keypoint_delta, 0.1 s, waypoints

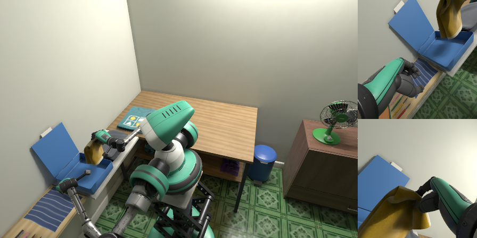R -585 939 1008, -72 58 38, -51 -82 27, 5, tips 17 35 125, 22 54 127, 8 55 128, -12 45 121, -28 49 109. L -613 1009 669, -6 100 6, 75 8 -65, 26, tips 15 -26 125, 21 -68 125, 4 -67 125, -13 -68 122, -28 -70 109. Base. Camera 1238, -2 61 79, 100 3 0

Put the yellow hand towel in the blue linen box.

R503499501495495500500503497t503539481i497476489m497486492r501498498l500500500 L502500501495500502502501497t500500500i500500500m500500500r500500500 B520507559
